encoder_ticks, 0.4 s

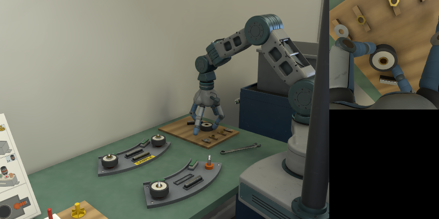R joints 51 -60 38 90 0 52 -21, 597 -58 33, 0 0 -100, 87 50 0, 49, tips 0 -34 157, 118 0 143, 0 34 157, -119 0 143. Torso joints 564. Camera -448 787 582, 80 -49 -34, -53 -85 -4
2623,1368,2478,3072,2047,2644,1814,49,0,-34,157,118,0,143,0,34,157,-119,0,143,564

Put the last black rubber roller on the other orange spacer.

2631,1343,2379,3103,2063,2676,1830,34,0,-18,151,107,0,151,0,8,147,-108,0,151,564
